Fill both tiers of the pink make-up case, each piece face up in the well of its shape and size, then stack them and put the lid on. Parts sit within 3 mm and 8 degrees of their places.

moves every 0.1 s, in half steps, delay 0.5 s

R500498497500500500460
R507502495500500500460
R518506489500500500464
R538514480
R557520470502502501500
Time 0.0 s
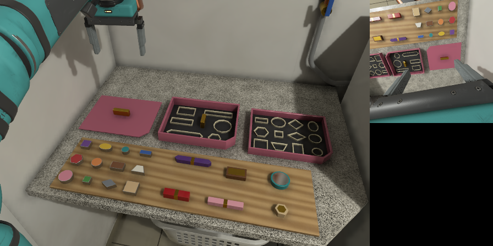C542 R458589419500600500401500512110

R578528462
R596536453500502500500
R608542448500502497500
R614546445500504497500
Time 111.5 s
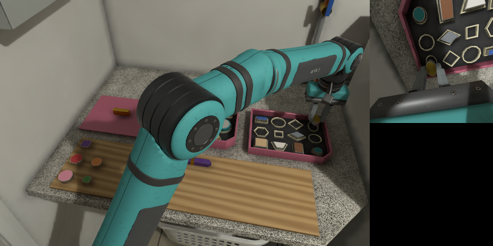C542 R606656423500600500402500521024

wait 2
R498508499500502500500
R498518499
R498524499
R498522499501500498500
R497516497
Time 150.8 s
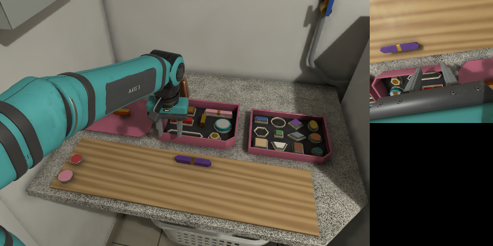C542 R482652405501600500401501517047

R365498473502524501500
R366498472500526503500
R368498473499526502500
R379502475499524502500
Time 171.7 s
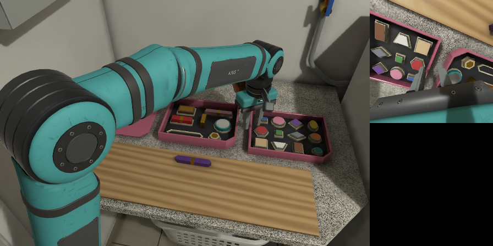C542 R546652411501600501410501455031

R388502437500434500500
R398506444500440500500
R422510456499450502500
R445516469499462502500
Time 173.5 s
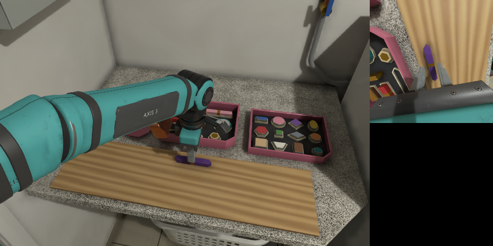C542 R504659388500600500478500403031

hold
R500498497500500500479
hold
hold
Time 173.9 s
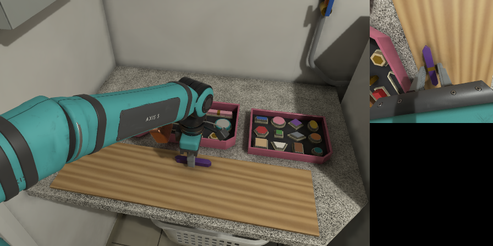C542 R504662388500600500478500403031

hold
R498490499
R498476499
R499458504
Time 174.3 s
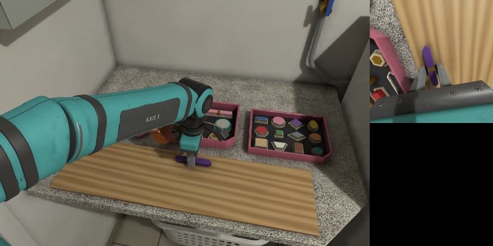C542 R504662388500600500478500403017

R497444513
R491442535
R485450564
R481466589
R478482602
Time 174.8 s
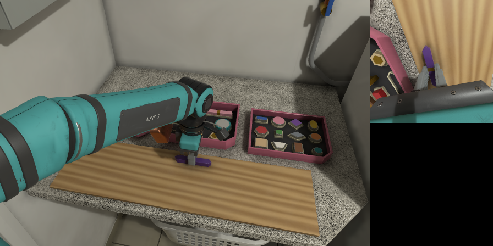C542 R504660388500600500478500403017

R478494599
R478502590
R484506571
R489510549
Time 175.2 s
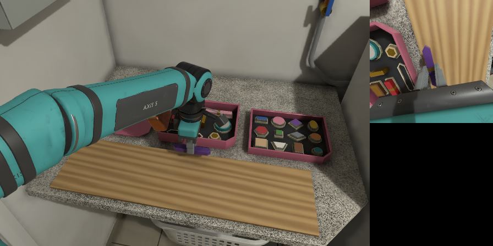C542 R503652395500600500478500403017

R494510529
hold
hold
hold
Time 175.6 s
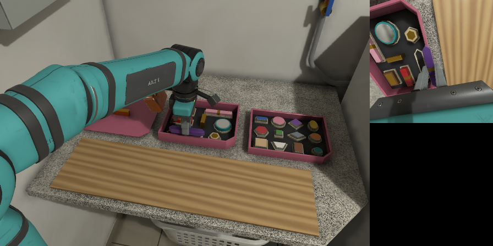C542 R500651411500600499478499403017

hold
hold
hold
R500498497
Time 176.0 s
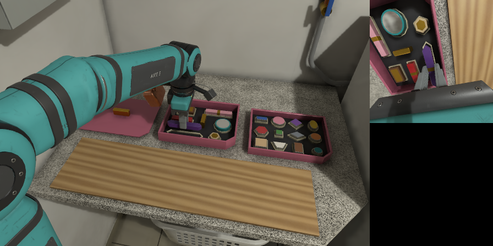C542 R498653418500600500478500403017

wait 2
R498510499
R498522499
R498530499
R498528499
R498524499
R498520499
R498516499
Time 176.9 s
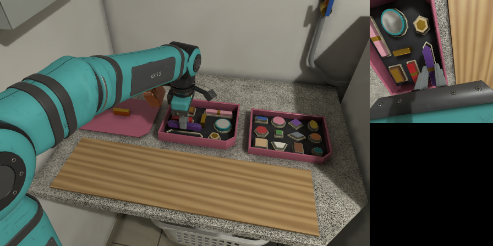C542 R498654417500600500478500403017

R498514499
R498510499
R498508499
R498504499
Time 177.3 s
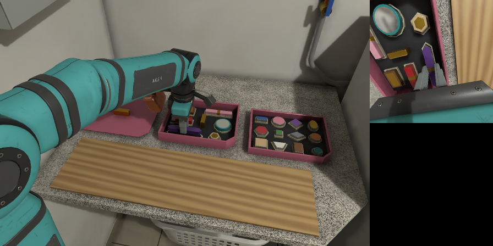C542 R498659417500600500478500403017

hold
hold
R500502497500500500510
R500502497500502500507
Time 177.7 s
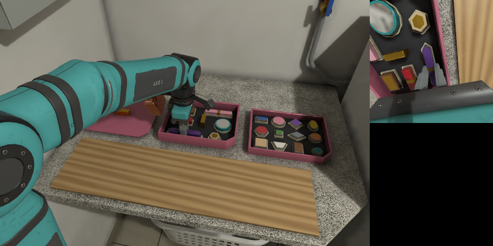C542 R498662417500600500478500403017

hold
hold
R498490499
R498482499
R498468499
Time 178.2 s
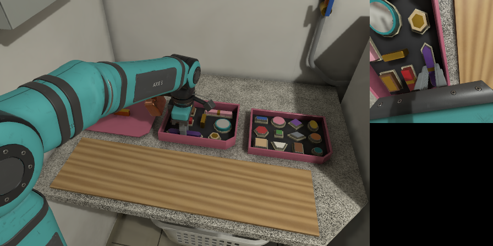C542 R498662417500600500478500403025

R498458499
R502456501500508500500
R506466505500522500500
R515480510500542500500
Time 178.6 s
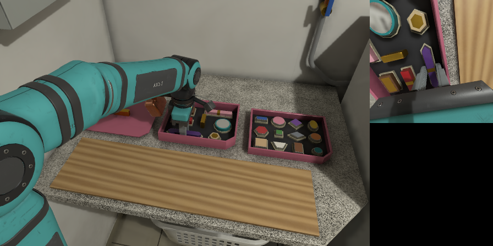C542 R498662417500600500477500403024

R521488515500560500500
R526494519500572500503
R527494521501576498500
R529496522501578498500
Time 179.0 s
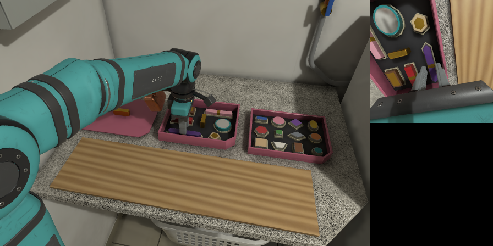C542 R498656417500600500475500403024

R530496520500578500500
R530496520500578500500
R529498522500578500500
R527498521501578498500
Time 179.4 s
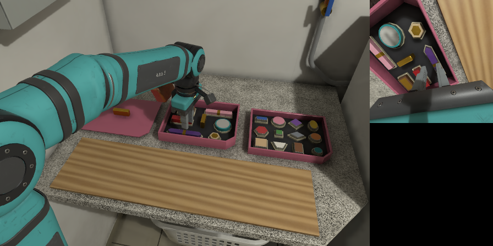C542 R502654420500600500443500418027

R527498521501578498500
R526496519501576498500
R523498517500570500500
R519498514500560500500
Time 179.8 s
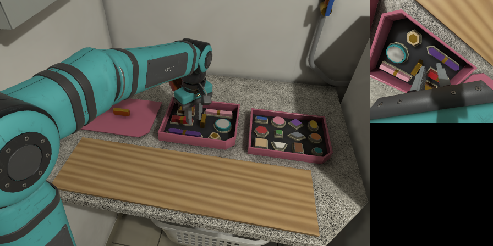C542 R507654424500600500412500452027

R513496509500544500500
R508498507500528500500
R503498503
R500498500
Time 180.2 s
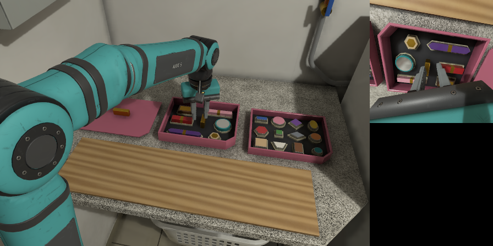C542 R512654428500600500400500496027

hold
hold
hold
R497512500
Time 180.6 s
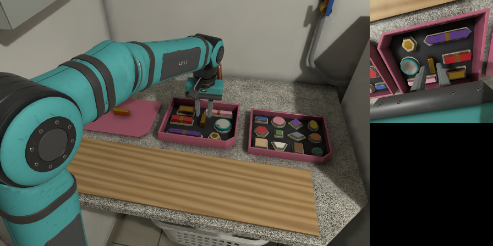C542 R515654430500600500402500522027

R496528499
R496534499
R498532499
R498524499
R498520499
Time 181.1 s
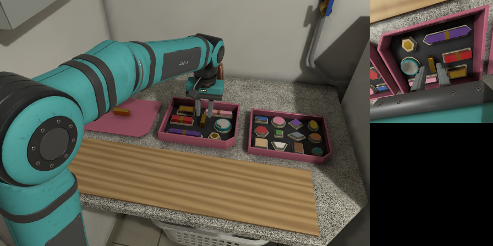C542 R515654430500600500403500522027

R498514499
R498510499
hold
hold
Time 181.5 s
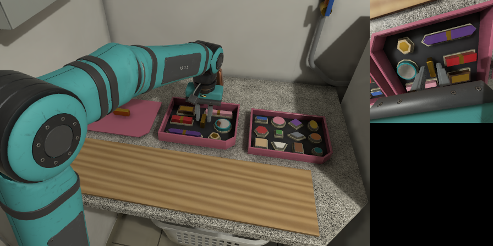C542 R515660430500600500403500522027

hold
R497498497501500498480
hold
hold
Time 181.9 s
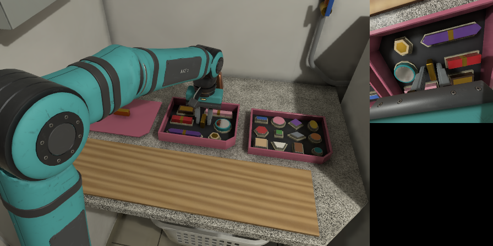C542 R515663430500600500403500522027

R498496499
R498488499
R498474499
R498452499
R498434499
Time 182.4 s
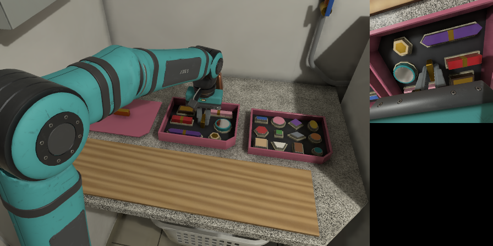C542 R515663430500600500403500522014

R510426495
R531432492
R561446484
R592464479
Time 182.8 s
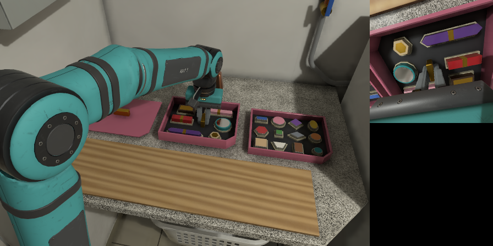C542 R515660430500600500403500522014

R614480472
R624490470
R628492468
R628494468
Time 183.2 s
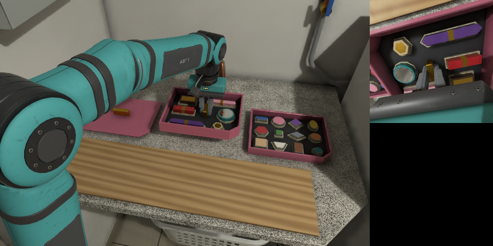C542 R519649429500600500402500522014

R630494469
R627496469
R627496469
R627498469
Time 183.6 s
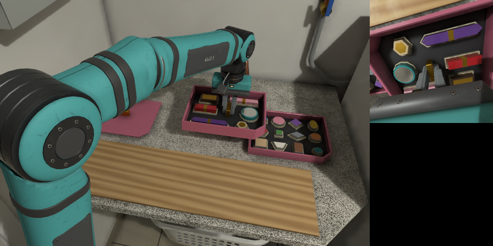C542 R539647424500600500403500522014

R620502471
R606512475
R581518480
R551524486
